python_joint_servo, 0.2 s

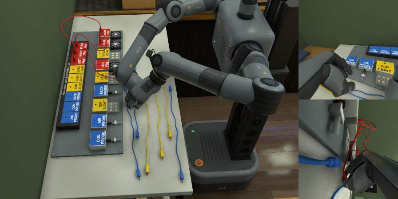R joints 109 -2 -131 49 -80 107 -101, 526 -52 17, -40 -69 -60, 78 -60 18, 4, tips 16 35 124, 25 59 126, 6 53 124, -13 40 65. L joints 113 103 -106 126 -109 66 -78, 512 262 154, 24 -26 -94, -72 -70 1, 19, tips 17 -29 123, 25 -65 124, 6 -65 125, -13 -40 66. Torso joints 562. Base. Camera 507 1068 1040, -4 -67 -74, -100 6 0
right.servo_j([1.906, -0.033, -2.279, 0.860, -1.404, 1.871, -1.759])
right.gripper.move(0.004)
right.move_thumb(0.016, 0.035, 0.124)
right.move_index(0.025, 0.059, 0.126)
right.move_middle(0.006, 0.053, 0.124)
right.move_ring(-0.013, 0.040, 0.065)
left.servo_j([1.981, 1.797, -1.842, 2.202, -1.903, 1.147, -1.361])
left.gripper.move(0.019)
left.move_thumb(0.017, -0.029, 0.123)
left.move_index(0.025, -0.065, 0.124)
left.move_middle(0.006, -0.065, 0.125)
left.move_ring(-0.013, -0.040, 0.066)
torso.move(0.562)
base.move(0.000, 0.000, 0.000)

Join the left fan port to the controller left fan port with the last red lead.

right.servo_j([1.902, -0.016, -2.253, 0.873, -1.426, 1.880, -1.758])
right.gripper.move(0.000)
right.move_thumb(0.018, 0.045, 0.121)
right.move_index(0.024, 0.049, 0.123)
right.move_middle(0.006, 0.050, 0.123)
right.move_ring(-0.013, 0.040, 0.062)
left.move_middle(0.006, -0.066, 0.124)
